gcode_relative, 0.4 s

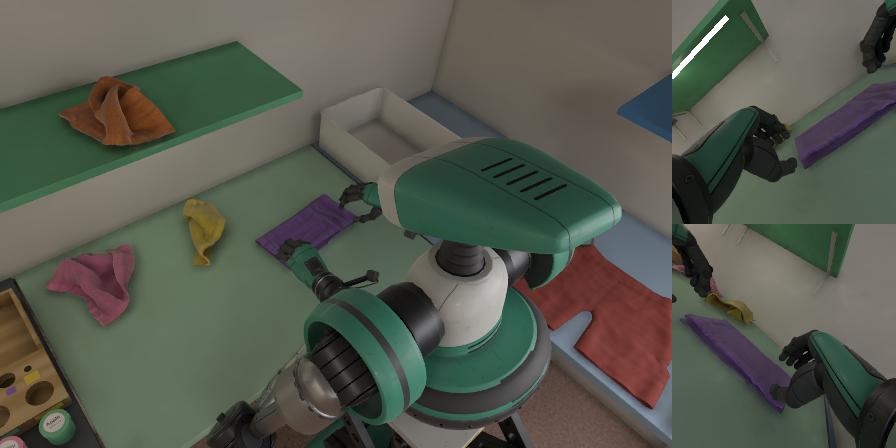R 483 -200 61, 54 32 -78, 68 39 63, 39, tips 15 20 124, 21 74 125, 4 74 125, -13 75 122, -27 77 110. L 441 16 61, 68 -5 -73, -73 4 -68, 32, tips 15 -23 124, 21 -70 126, 4 -70 125, -13 -71 121, -27 -72 109. Base. Camera -160 515 1015, 48 -50 -72, -65 -76 9

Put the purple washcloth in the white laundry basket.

T1 G91 G1 X3.0 Y7.1 Z8.0 A-2.2 B3.1 C6.1 S43.7
T1 M100 (thumb) 0.1 -1.5 0.0
T1 M100 (index) 0.0 0.9 0.0
T1 M100 (middle) 0.0 1.5 0.0
T1 M100 (ring) 0.0 1.1 0.0
T2 G91 G1 X1.2 Y12.3 Z9.3 A0.0 B1.1 C-0.3 S33.8
T2 M100 (ring) 0.0 -0.9 0.0
T2 M100 (little) 0.0 -1.1 0.0
